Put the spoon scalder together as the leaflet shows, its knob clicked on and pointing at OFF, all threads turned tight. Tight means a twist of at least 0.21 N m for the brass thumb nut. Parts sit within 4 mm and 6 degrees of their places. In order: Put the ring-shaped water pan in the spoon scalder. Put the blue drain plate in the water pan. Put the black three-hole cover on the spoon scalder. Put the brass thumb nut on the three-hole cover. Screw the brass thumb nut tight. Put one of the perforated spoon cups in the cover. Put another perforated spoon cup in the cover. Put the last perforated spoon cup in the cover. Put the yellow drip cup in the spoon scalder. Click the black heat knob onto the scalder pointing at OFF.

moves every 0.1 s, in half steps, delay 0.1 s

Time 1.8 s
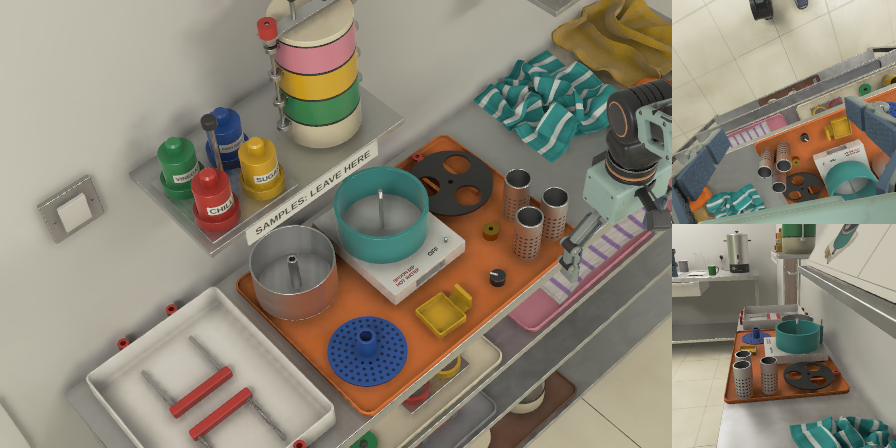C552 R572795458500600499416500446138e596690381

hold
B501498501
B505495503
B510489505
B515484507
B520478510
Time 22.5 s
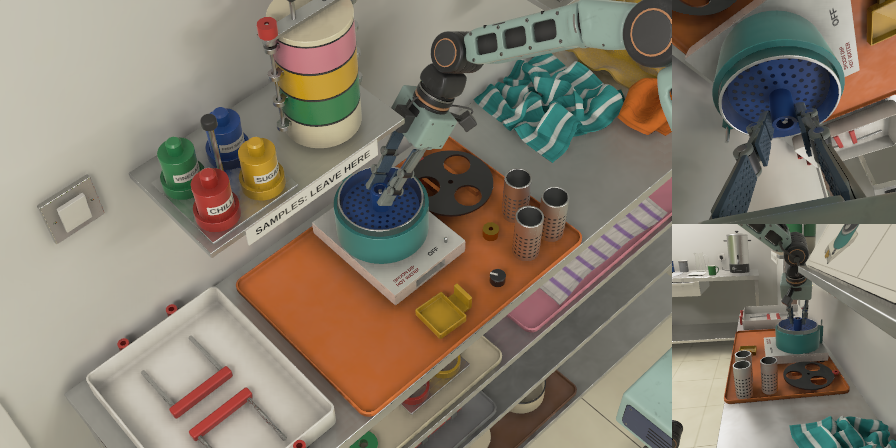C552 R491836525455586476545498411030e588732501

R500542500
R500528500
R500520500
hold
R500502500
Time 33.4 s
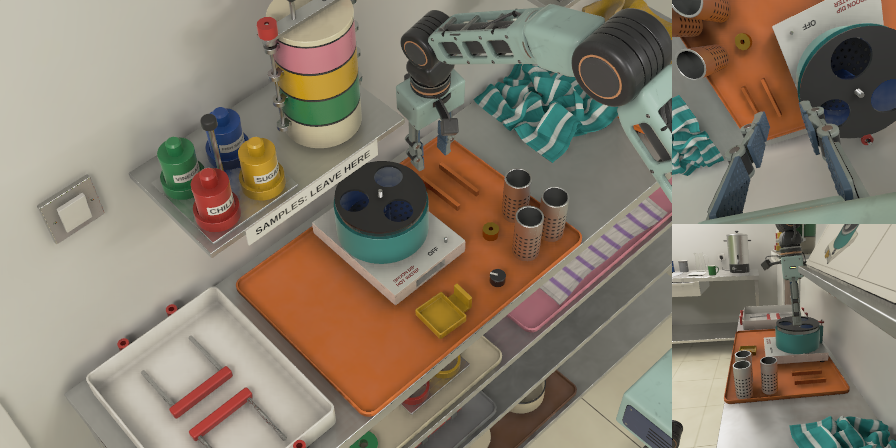C552 R514824536502599512414508450043e566715473

R550534469516566501500
R543544469519566501500
R537554467520566499500
R534560465522564500500
R535570463523562501500
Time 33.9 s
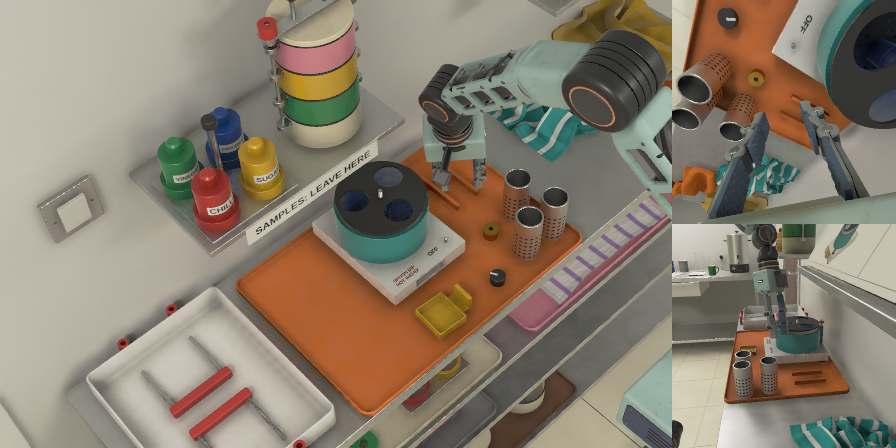C552 R526835527513596525401511511043e561711458

R538576465525560502500
R537574474522550503500
R533568486519538504500
R523552499511520502500
R512536503504508501500
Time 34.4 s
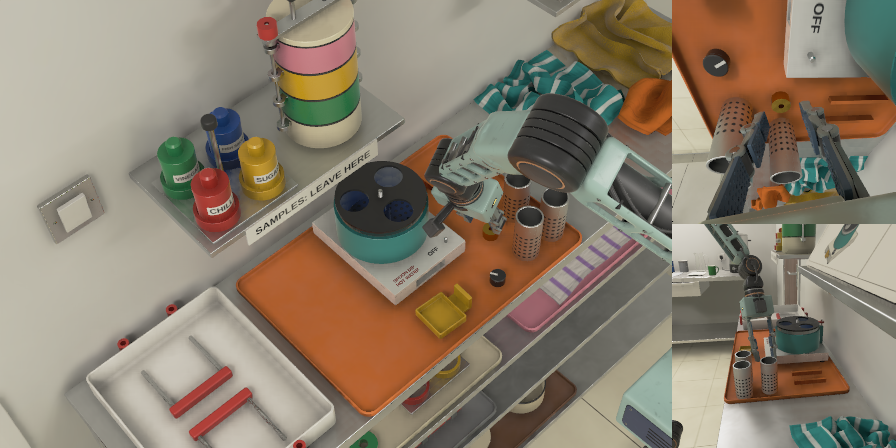C552 R536854521524590536416501554043e544722445

R504516505
hold
hold
hold
hold
R505514506
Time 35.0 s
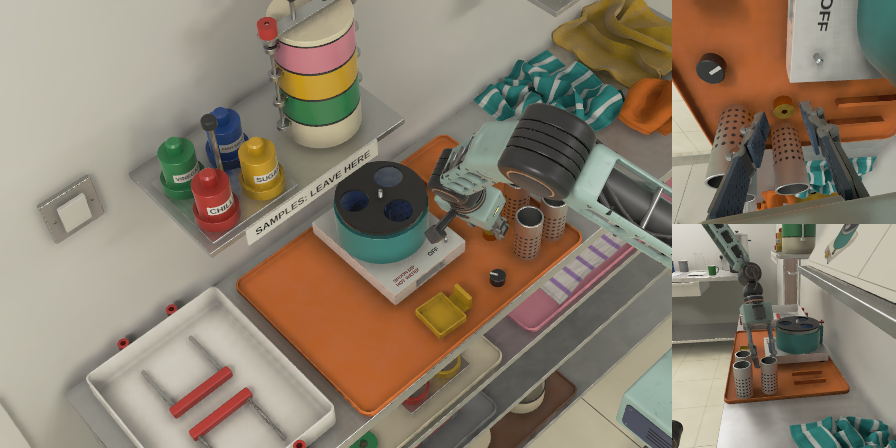C552 R536857522525590536417501555043e541726445

R509528511
R508532513
R506526509
R502514504
R502504501500500500500
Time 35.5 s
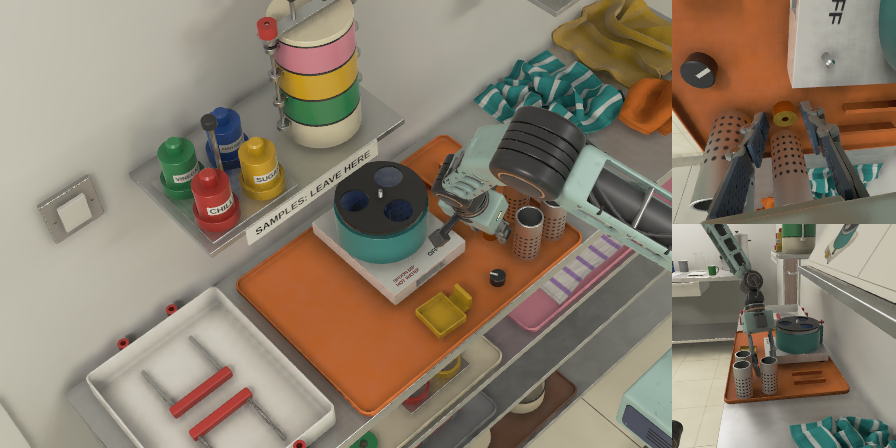C552 R538863524525590536417501555043e539730448

hold
hold
R500500500500500500483
hold
hold
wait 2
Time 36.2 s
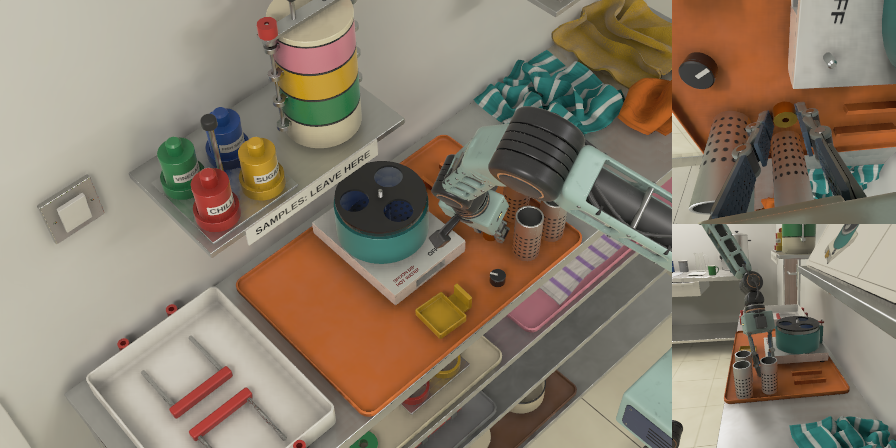C552 R538864524525590536417501555029e539731449

hold
R499498502500500500496
R497488501498498499500
R494476501496494499500
R486464503488478497500
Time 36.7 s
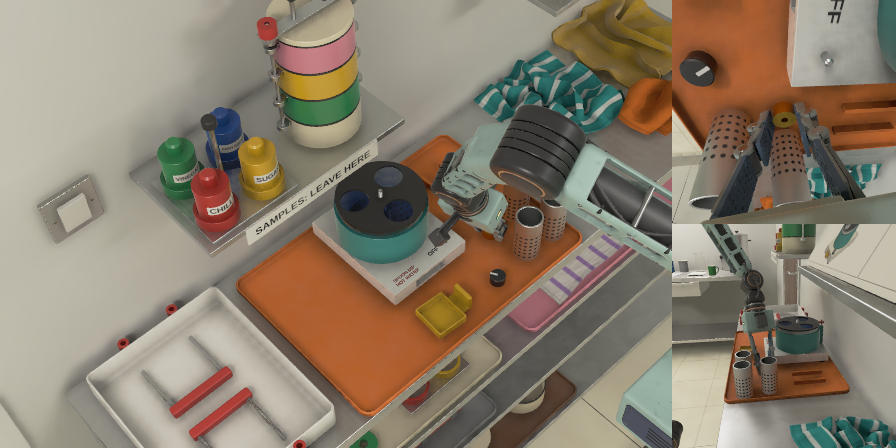C552 R538862524525590536416502554029e540730449

R478454504480460494500
R472448505476448493500
R469446506475442495500
R471446507473438496500
R475446505475436498500
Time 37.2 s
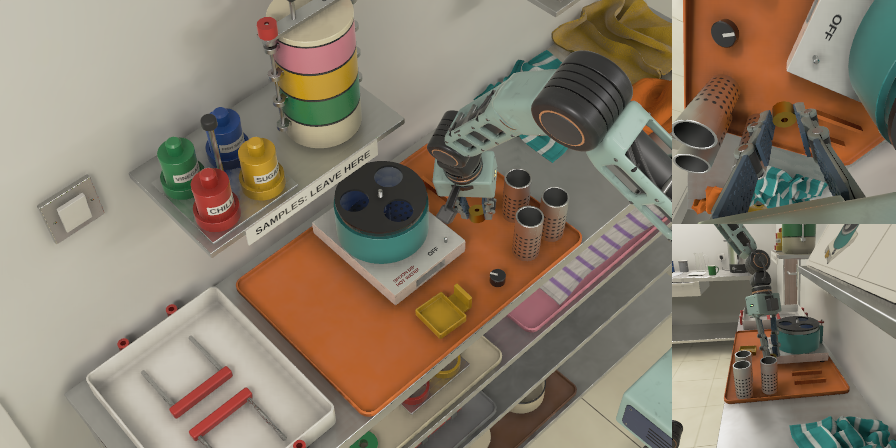C552 R531849525516595526402513513029e552718458

R478446504478436500500
R480448501480436501500
R480450501481436504500
R477452501481434504500
R473458504484434506500
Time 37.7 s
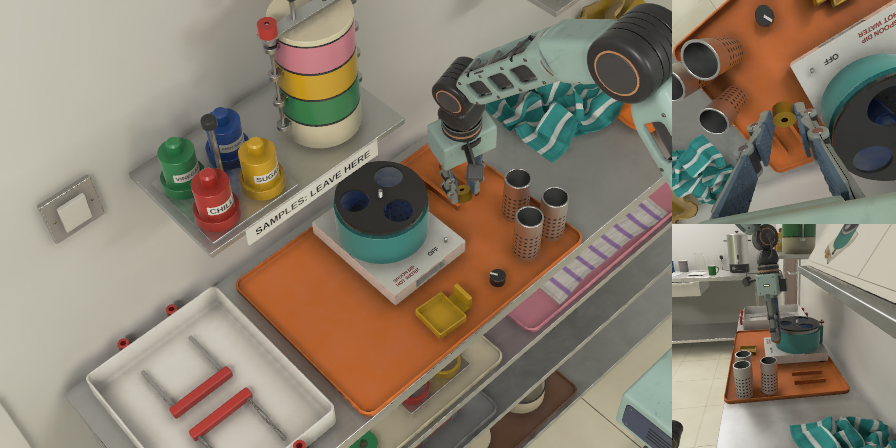C552 R525835526504599512413509452029e570710468

R467464502484434509500
R466470501486434510500
R463474501489434512500
R458478501490434515500
R457482500490434518500
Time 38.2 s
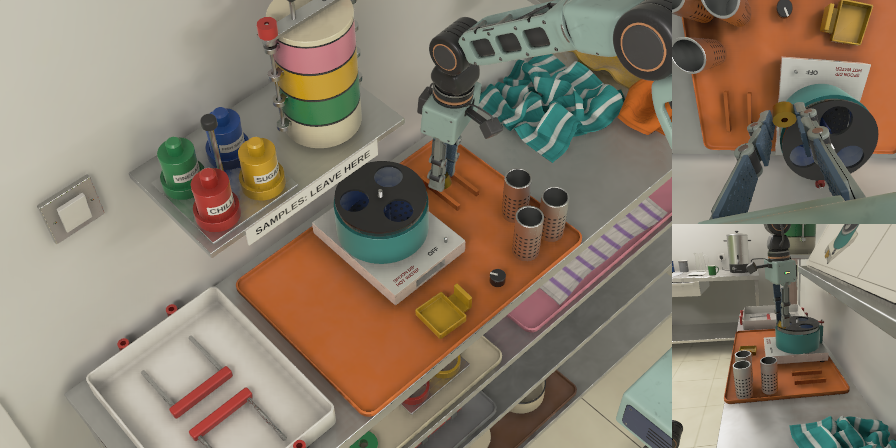C552 R516826526492600498457494410029e579711477

R456486501494436520500
R454490500495436521500
R452494499497436522500
R450496500498436525500
R452498499501438527500
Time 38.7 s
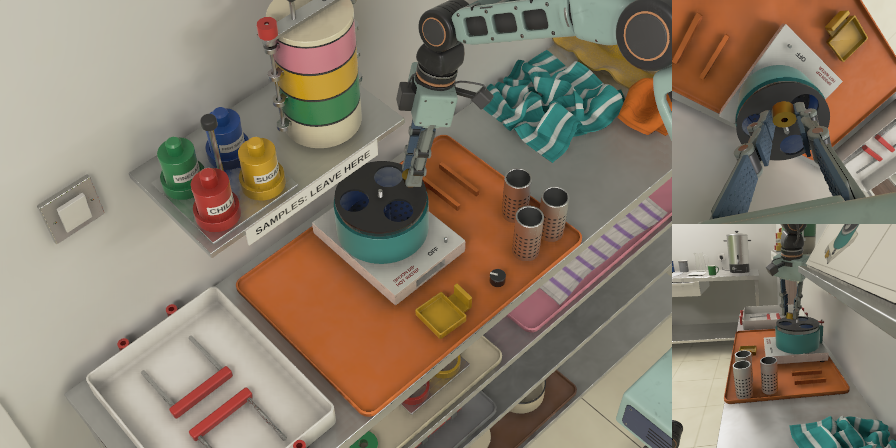C552 R504823526479596483518486403029e582719489

R454500500502438528500
R460504499504446527500
R466508501503456524500
R478514500502472516500
R490518500501488506500
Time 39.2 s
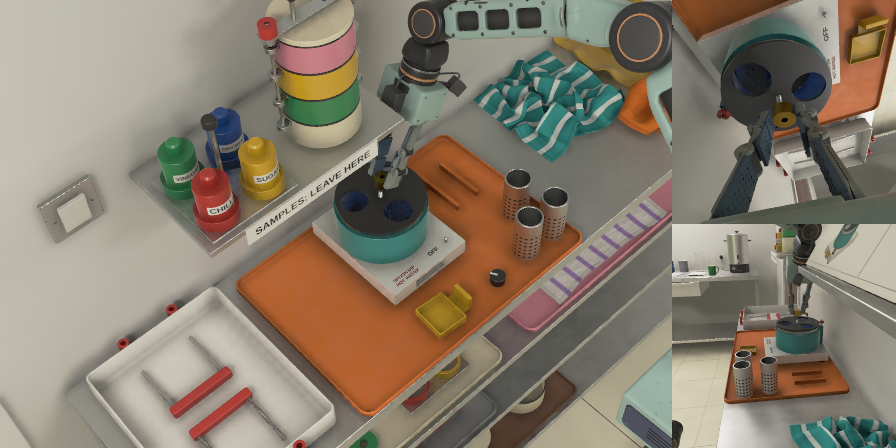C552 R493824526469590471564498423029e583731499

hold
R501502498502500501500
R503500499
hold
hold
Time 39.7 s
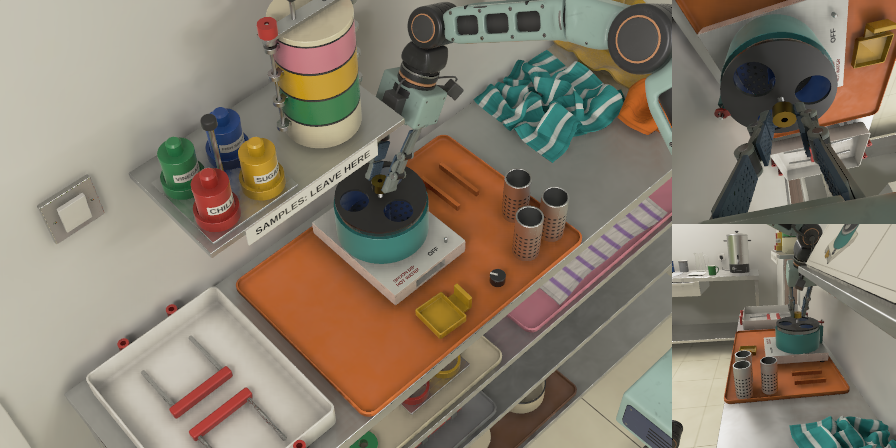C552 R492827526468590471566499425029e583733500

R498504499
R500508500
R499512502
R499514502
R500514500
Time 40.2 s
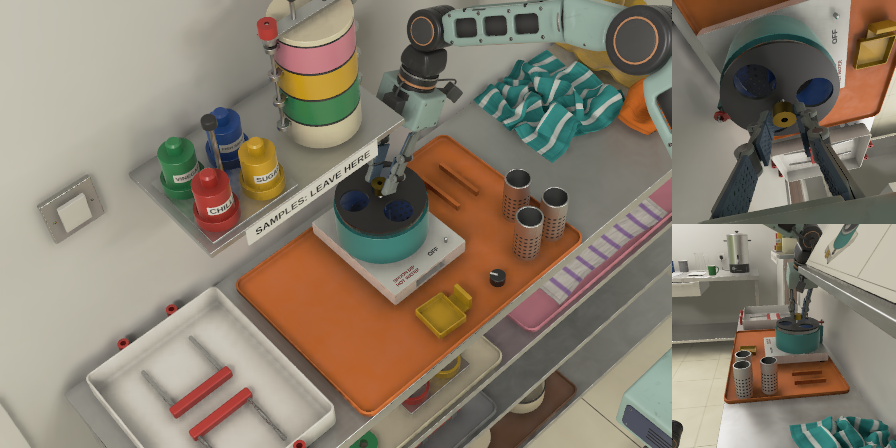C552 R492829526468590471566499425029e583734500

R500514500
R502508501
hold
hold
R501502498494546501500
R502502497488590499500
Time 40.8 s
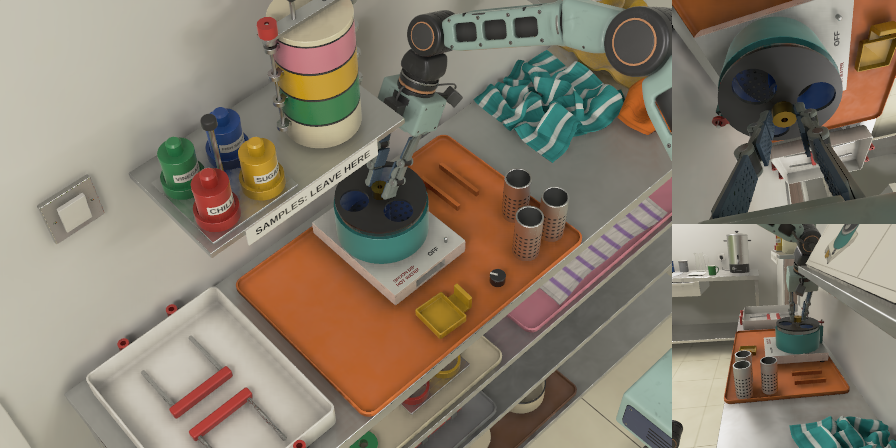C552 R492831526468590471566499425029e583735501

R501500496486608500500
R501500496486608500500
R498500492489606502500
R497498493493594503500
R498496496495558504500
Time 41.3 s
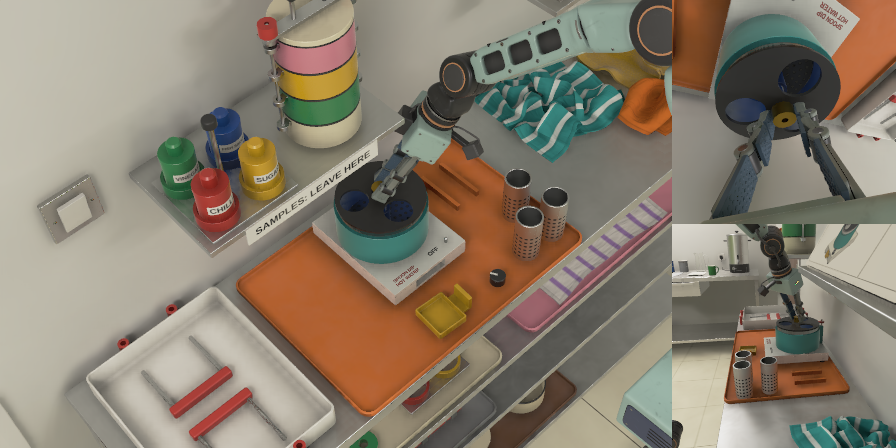C552 R492831524452588504479493402029e584715485

hold
R500496500496502502500
hold
R500498500499500502511
R499498502500494500500
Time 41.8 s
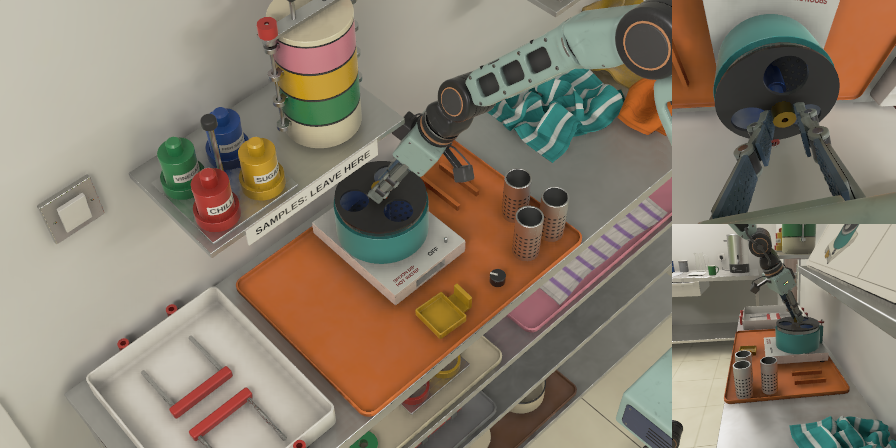C552 R492831524454587515455491411029e579711477

R502500501500480500500
R500502500501446498500
R501500506507414497500
R500500510514396497500
R498500506518394498500
